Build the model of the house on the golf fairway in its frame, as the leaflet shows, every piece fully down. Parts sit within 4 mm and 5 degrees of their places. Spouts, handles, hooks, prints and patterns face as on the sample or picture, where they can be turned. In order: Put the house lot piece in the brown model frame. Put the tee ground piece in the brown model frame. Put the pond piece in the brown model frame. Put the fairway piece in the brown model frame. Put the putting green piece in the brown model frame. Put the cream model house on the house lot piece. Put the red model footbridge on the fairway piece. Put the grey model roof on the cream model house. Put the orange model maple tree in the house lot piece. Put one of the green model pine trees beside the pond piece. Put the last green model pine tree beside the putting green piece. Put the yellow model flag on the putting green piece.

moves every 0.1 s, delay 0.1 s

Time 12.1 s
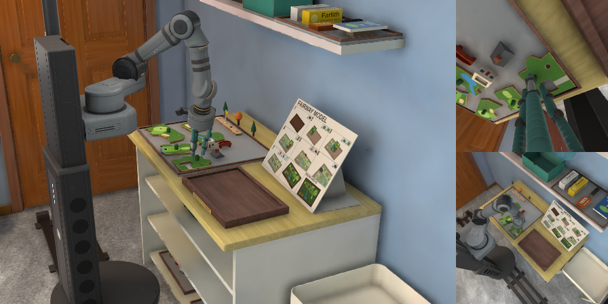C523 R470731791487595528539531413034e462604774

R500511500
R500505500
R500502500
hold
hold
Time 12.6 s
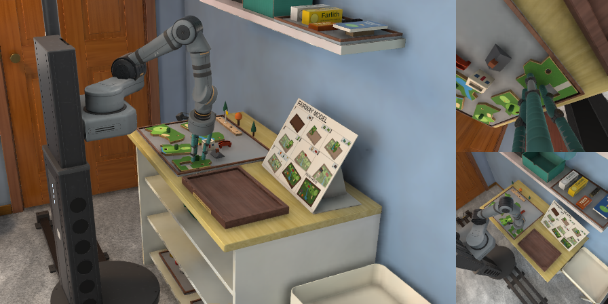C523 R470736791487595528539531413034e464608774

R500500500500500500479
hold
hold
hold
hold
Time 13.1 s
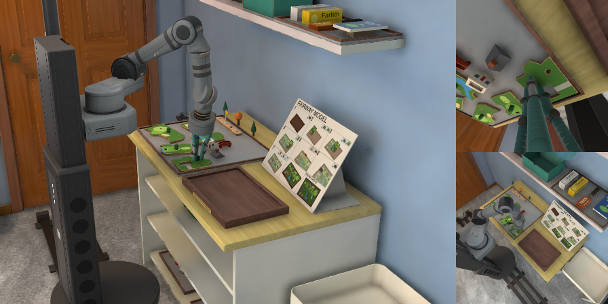C523 R470736791487595528539531413018e464608774

hold
R500500500500500500494
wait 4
R500496500
R500490499
R501481498500502500500
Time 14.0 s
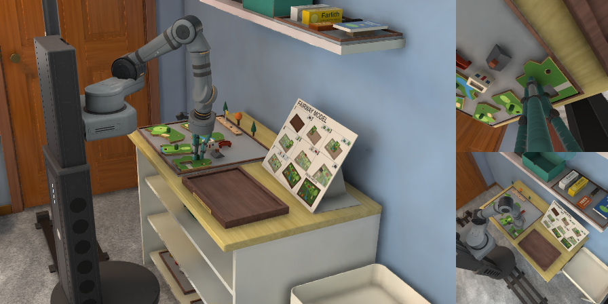C523 R470735791488595528539531413017e464608774

R504474494500505500500
R507477487500509501500
R511484481501515501500
R515492474501520500500
R517498468500524500500
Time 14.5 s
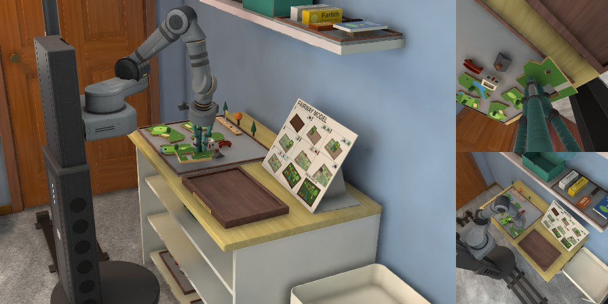C523 R474724785493595530522531408017e459599771

R517500466500526500500
R516500466500526500500
R514500466499526500500
R512500465499526500500
R511500465500526500500
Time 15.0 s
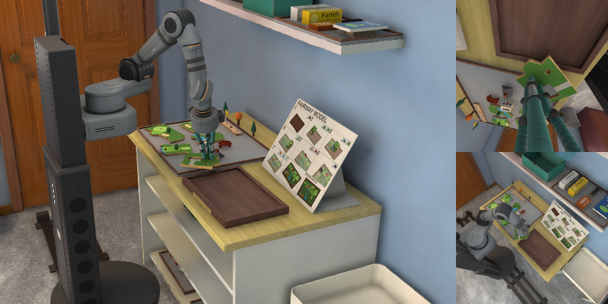C523 R482724766508595530476531408017e458599757

R510501465500526500500
R508501464499526500500
R506500465499526500500
R505501465500526500500
R504504466500525500500
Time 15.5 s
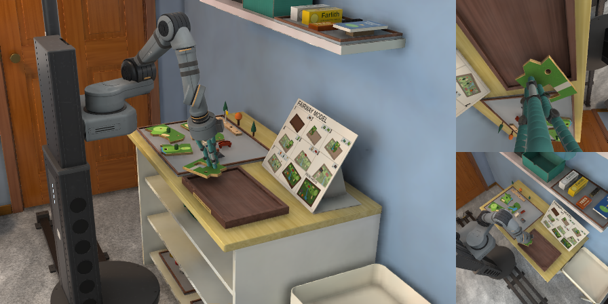C523 R487724747521595523435531431017e455600747

R502506469499522500500
R500507475499519500500
R500506484499513500500
R500504491499507500500
R500503496500503500500
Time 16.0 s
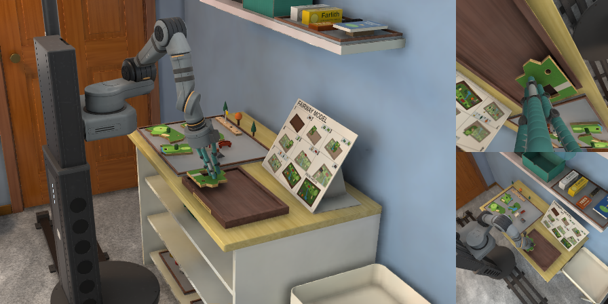C523 R488728733528595514415531457017e452603741

hold
hold
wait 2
R500501501
R501502501
R502503501499500500500
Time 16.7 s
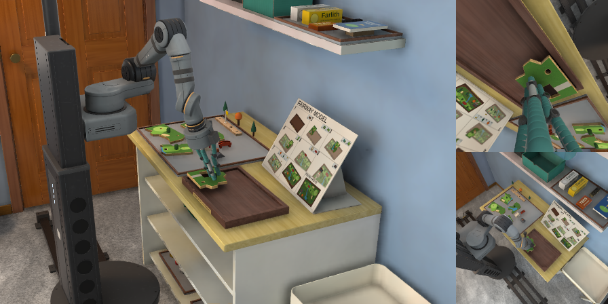C523 R488728733528595514415531458017e452604740

R502504500
R500504500
R500504500
R499505500
R498505501
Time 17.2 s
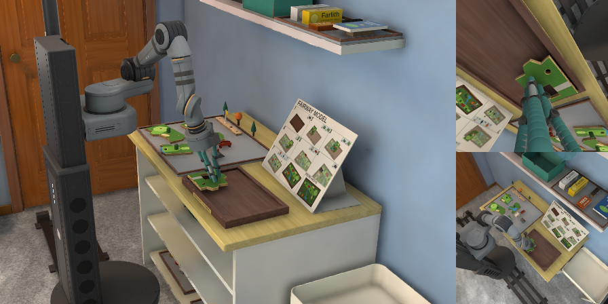C523 R489730733528595513415531458017e453606741

R498505501
R499504501
R499503500
hold
hold
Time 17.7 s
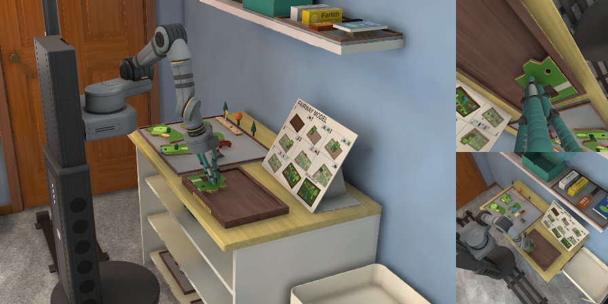C523 R488733733528595513415531458017e452608740

hold
R500501500500500500511
hold
hold
hold
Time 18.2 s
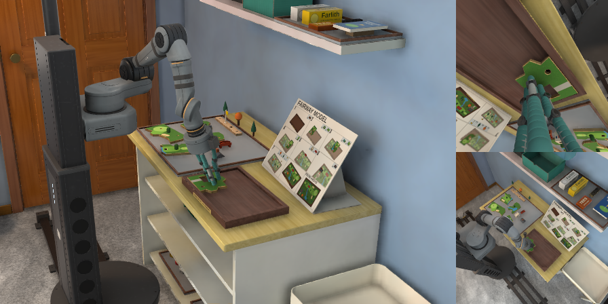C523 R488733733528595513415531458025e452608740

hold
hold
R500498500
R500495501
R500489501
R500482502500499500500
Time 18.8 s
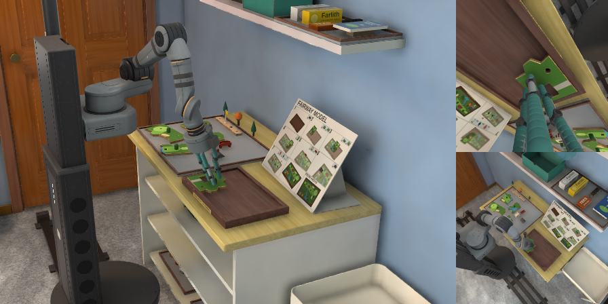C523 R488731734528595513415531458029e452607740

R501475509499497500500
R502469519497494500505
R501466533495491500500
R500466543493488500500
R497467549492486500500
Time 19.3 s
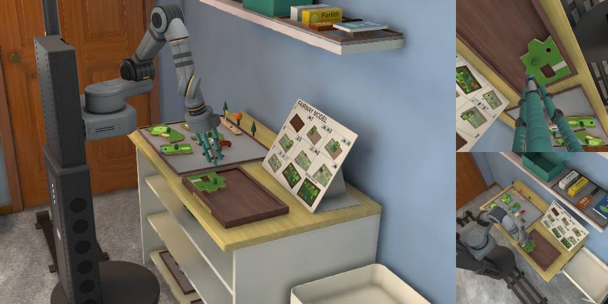C523 R488716744527596510420529447034e449594752

R494467551492485501500
R491467551493484501500e469478550
R488468550493484501500e458485550
R483468550492484502500e453488546
R480467548492485502500e450491539
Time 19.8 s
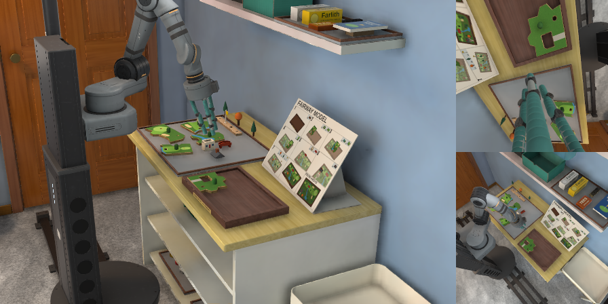C523 R483697772525597503439518423034e433581781

R478468546493485502500
R474469546493485503500
R470473546492484503500
R466479546492484503500
R462487546493484504500
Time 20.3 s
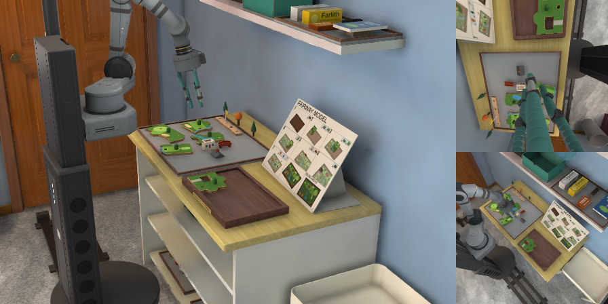C523 R469681797522597494464503407034e405577796

R460493545493484504500
R462499539494486504500
R466504532495488503500
R476508522497492503500
R486509512499496502500
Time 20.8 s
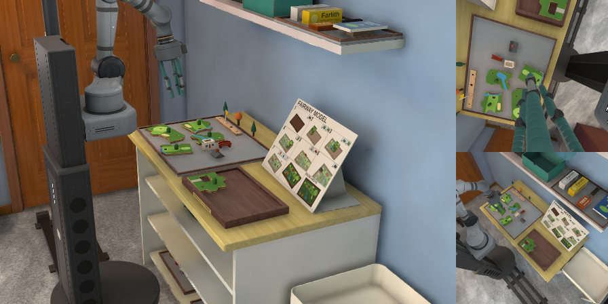C523 R448679818520597487489489401034e392577800

R495509505
R498508501501499501500
R499505500
R500502500
hold
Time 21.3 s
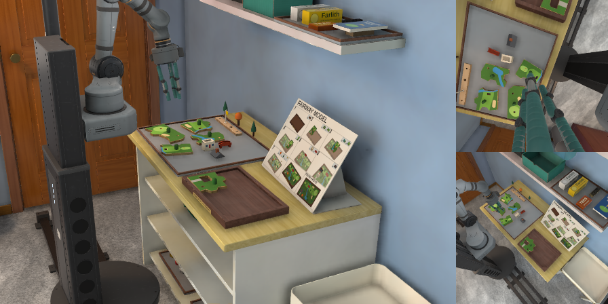C523 R446683820519597488492489401034e392577802

hold
R501501500
R501505500e500506502
R500512500e499512502
R499517500e499518501
R500522500e501520501
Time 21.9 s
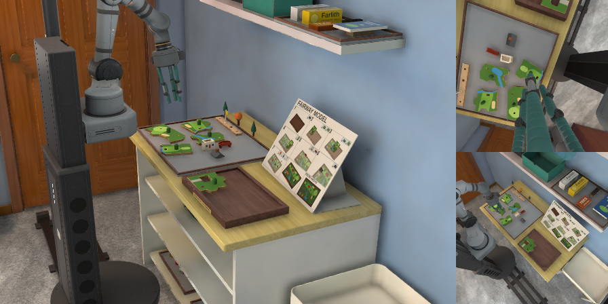C523 R446687820519598488492489401034e393579802

R500526500e503521502
R500524500e502521502
R500520500e500520500
R500519500e500520500
R500519500e500520500
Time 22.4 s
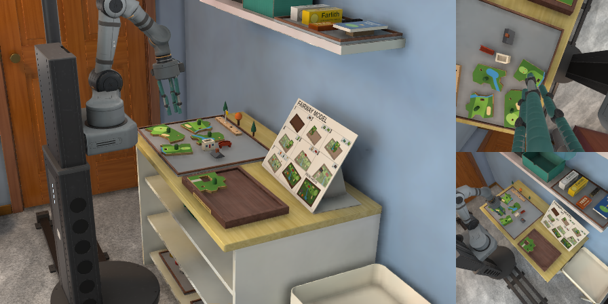C523 R446699820519597488492489401034e393590803

R500519500e500520500
R500519500e500520499
R500519500e500520500
R500520500e500520500
R500520500e500520500
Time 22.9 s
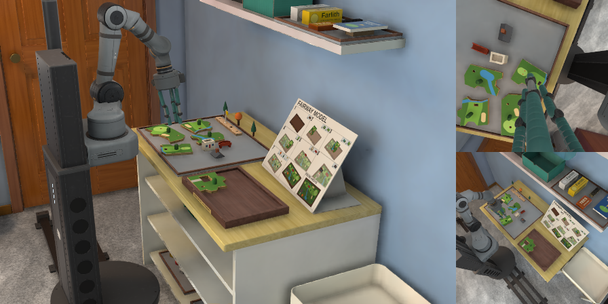C523 R446710820519597488492489401034e393601803

R500519500e500520500
R500519500e500520500
R500519500e500520500
R500519500e500520500
R500519500e500520500
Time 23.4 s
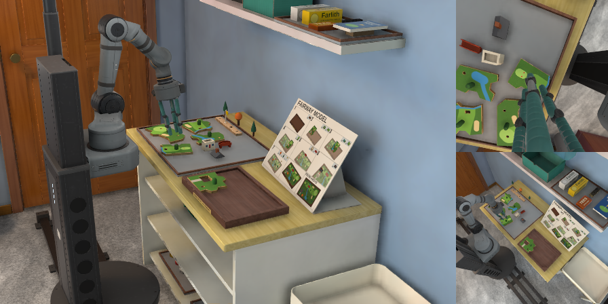C523 R446721820519597488492489401034e393612803

R500517500e498520499
R500511500e497517498
R500505500e498509499
Re500502500
hold
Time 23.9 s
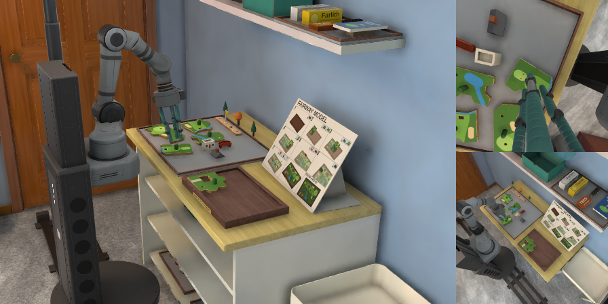C523 R446727820519597488492489401034e392621802

hold
R499502500
R499504501
R500509501499500500500
R500514501
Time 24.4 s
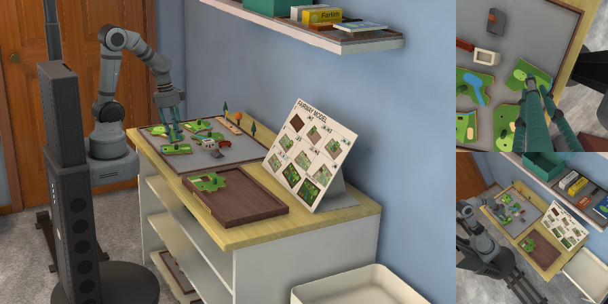C523 R446728820519597488492489401034e393621802

R500517501
R500516500
R500511500
R499506500
hold
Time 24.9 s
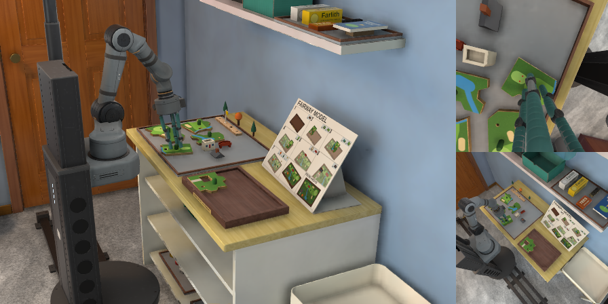C523 R446736820519597487492488401034e397622806

hold
hold
R501500500500500500479
hold
R500500500
hold
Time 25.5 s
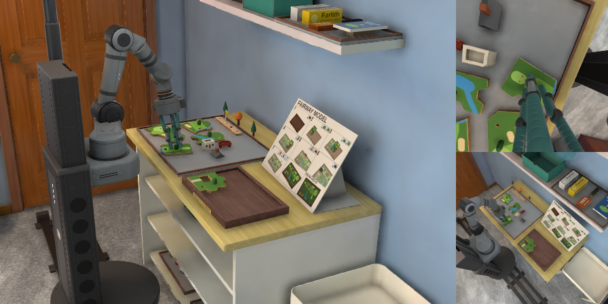C523 R446736820519597487492488401027e398622806

hold
hold
R500500500500500500494
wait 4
R500497500
R501492500500499500500
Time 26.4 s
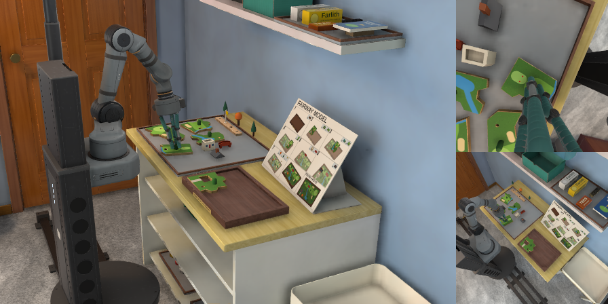C523 R446736820519597487492488401017e398622806

R504483498500498500500
R509475494500495500500
R520472487500489500500
R530474481500484500500
R538484474500479501500
